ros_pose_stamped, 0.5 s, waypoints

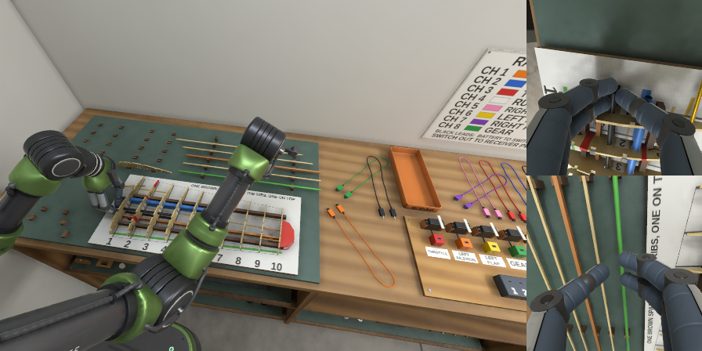R 667 -345 101, 14 3 -99, -97 -19 -14, 9, tips 0 -14 146, 12 12 147, -12 13 147. L 424 20 56, -20 -4 -98, 96 18 -20, 0, tips 0 10 145, 12 -5 146, -12 -10 147. Base. Camera 225 -468 650, 59 17 -79, 33 -94 4
right_pose: {position: {x: 0.6669, y: -0.3447, z: 0.1009}, orientation: {x: -0.770, y: 0.635, z: -0.044, w: 0.053}}
right_gripper: {position: 0.0090}
right_thumb: {thumb_x: 0.0000, thumb_y: -0.0135, thumb_z: 0.1462}
right_index: {index_x: 0.0115, index_y: 0.0123, index_z: 0.1470}
right_middle: {middle_x: -0.0115, middle_y: 0.0128, middle_z: 0.1467}
left_pose: {position: {x: 0.4242, y: 0.0196, z: 0.0563}, orientation: {x: -0.634, y: -0.767, z: 0.078, w: 0.065}}
left_gripper: {position: 0.0004}
left_thumb: {thumb_x: 0.0000, thumb_y: 0.0098, thumb_z: 0.1452}
left_index: {index_x: 0.0115, index_y: -0.0055, index_z: 0.1457}
left_middle: {middle_x: -0.0115, middle_y: -0.0099, middle_z: 0.1472}
base: {forward: 0.0000, left: 0.0000, turn_left: 0.000}

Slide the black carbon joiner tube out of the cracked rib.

right_pose: {position: {x: 0.6670, y: -0.3449, z: 0.1008}, orientation: {x: -0.770, y: 0.635, z: -0.044, w: 0.054}}
right_gripper: {position: 0.0092}
right_thumb: {thumb_x: 0.0000, thumb_y: -0.0133, thumb_z: 0.1463}
right_index: {index_x: 0.0115, index_y: 0.0122, index_z: 0.1471}
right_middle: {middle_x: -0.0115, middle_y: 0.0126, middle_z: 0.1467}
left_pose: {position: {x: 0.4225, y: 0.0266, z: 0.0558}, orientation: {x: -0.633, y: -0.767, z: 0.079, w: 0.065}}
left_gripper: {position: 0.0000}
left_thumb: {thumb_x: 0.0000, thumb_y: 0.0067, thumb_z: 0.1441}
left_index: {index_x: 0.0115, index_y: -0.0057, index_z: 0.1462}
left_middle: {middle_x: -0.0115, middle_y: -0.0050, middle_z: 0.1452}
